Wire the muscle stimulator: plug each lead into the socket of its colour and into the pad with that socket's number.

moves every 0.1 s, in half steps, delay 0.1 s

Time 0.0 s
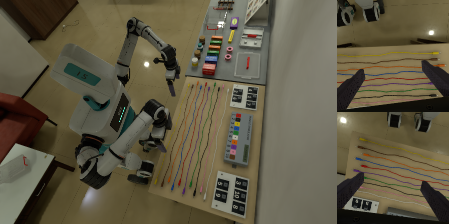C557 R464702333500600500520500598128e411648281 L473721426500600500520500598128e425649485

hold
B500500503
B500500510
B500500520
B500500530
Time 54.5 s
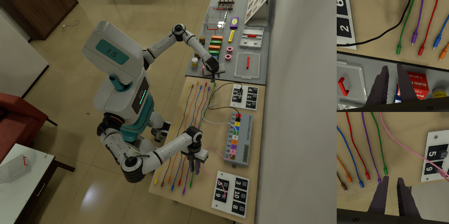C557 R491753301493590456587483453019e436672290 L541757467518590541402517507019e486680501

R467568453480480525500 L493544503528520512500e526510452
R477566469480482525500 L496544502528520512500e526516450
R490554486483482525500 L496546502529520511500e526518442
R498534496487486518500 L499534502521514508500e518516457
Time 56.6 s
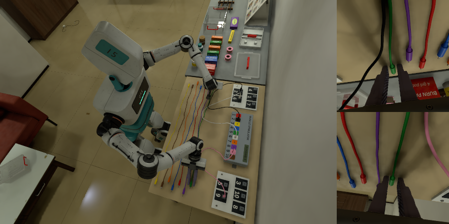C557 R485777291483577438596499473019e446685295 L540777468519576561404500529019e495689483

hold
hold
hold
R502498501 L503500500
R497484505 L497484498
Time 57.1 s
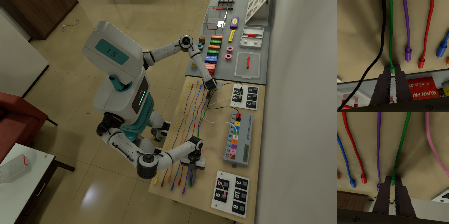C557 R485777291483577438596500473010e446685295 L540777468519576562404500529010e495689483

R486466510 L486466500
R469458517 L465458505
R453464521 L449464510
R443474521 L439476513
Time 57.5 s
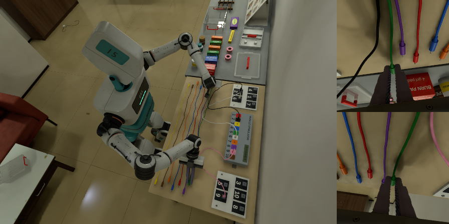C557 R481771294483577438596500473010e442680293 L535771468520577561405501530010e492684489

R438482522e480478486 L437482517
R441480522 L440478516
R456470521501504498500 L448472508497496500500
R497464518508510489500 L478466479488490496500
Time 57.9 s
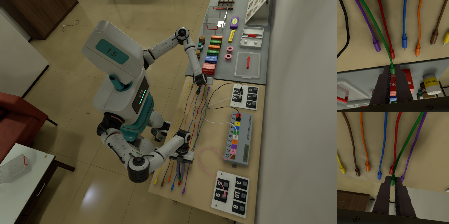C557 R468766299483577438596499473010e438676289 L521766471520577561405501530010e488681496

R537462514515518479500 L505464447476484493500
R559464507517522475500 L519464421471480489500
R563468500517520475500 L523464404471480489500e511480466
R564470496517520473500 L524464397471482489500e512480462
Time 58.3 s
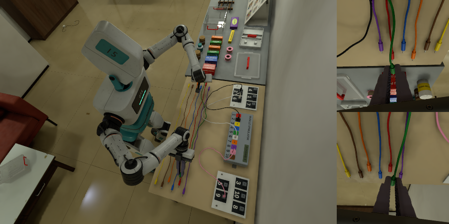C557 R476758301488585449591489460010e433673287 L522758459518585549402511517010e489678493

R564474496517520473500 L524466397471482489500e512486462
R565476494517520473500 L523470398471482489500e512490462
R565476492517520473500 L523474398469482488500e510490461
R563478490517520473500 L523474398469482488500
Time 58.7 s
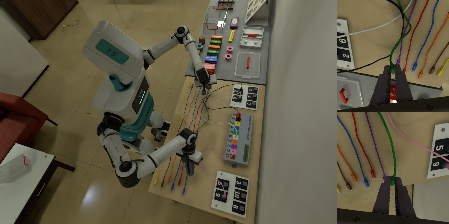C557 R488752301497592460582479446010e431672285 L527751439519592534402520501010e491675486

R565478492517520473500 L524472400469482488500
R565480492517520473500 L527474399471482489500
R563482490517520473500 L529476400471482489500
R561482489517520473500 L529478400469482488500
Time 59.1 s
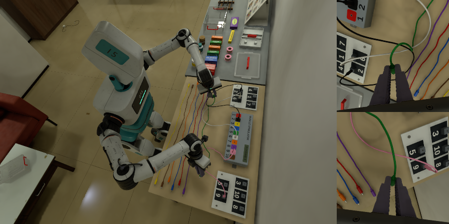C557 R502748299511595472567472431010e429673283 L532745417523596516405526482010e493674477

R561484489517520473500e492502494 L530478401469482488500
R564484489517520473500 L532480403469482488500
R562486488517520473500 L533480404469482488500
R561488487517520473500 L540482406469482488500
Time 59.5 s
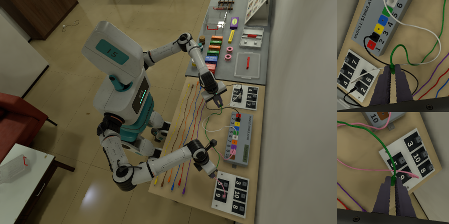C557 R518744296528594483547470417010e428675282 L539740392531595496412527461010e495675465

R560490484517520473500 L544484406469480488500
R560494484518520471500 L551486411470480486500
R557502481518522471500 L557488415470482486500
R551514482517522473500 L565496421469482488500
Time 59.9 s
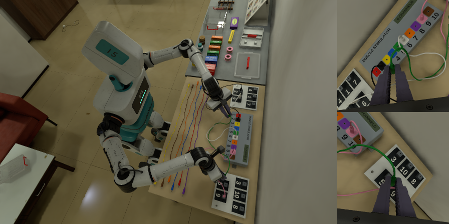C557 R531742293545589489527475407010e428680281 L550737372541589481422523442010e496678454

R542530486517520473500 L566512431469482488500
R520548489517520473500 L547548455470482486500e505534489
R497558493517520473500 L523576477470480486500
R483560500517520473500 L500578497470480486500
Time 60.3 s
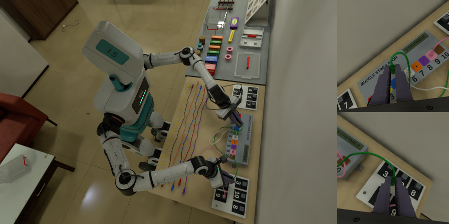C557 R538750289560579491507484402010e423687277 L561743359552580469433515428010e497686450

R478556504518520474500 L483564510471482489500
R476546503518520474500 L479546512471482489500
R482530502516518477500 L483532510474484492500
R490514500510512485500 L491518506483490496500
